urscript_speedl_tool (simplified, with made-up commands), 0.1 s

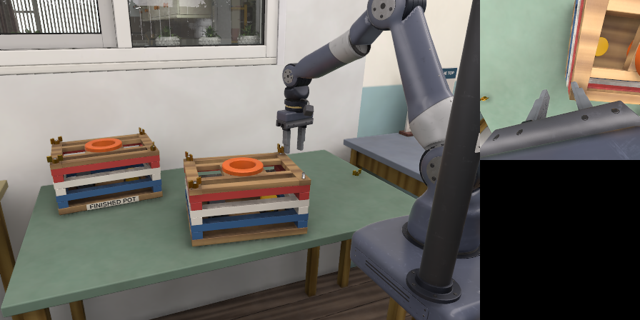R 167 361 1099, 0 100 0, -83 0 -56, 46. Base. Camera 549, 0 34 94, 100 0 0

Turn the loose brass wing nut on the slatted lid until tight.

speedl(in_tool([-0.085, 0.073, -0.006, 0.02, 0.00, -0.44]), a=5)
rq_move(148)
set_base([0.000, 0.000, 0.00])
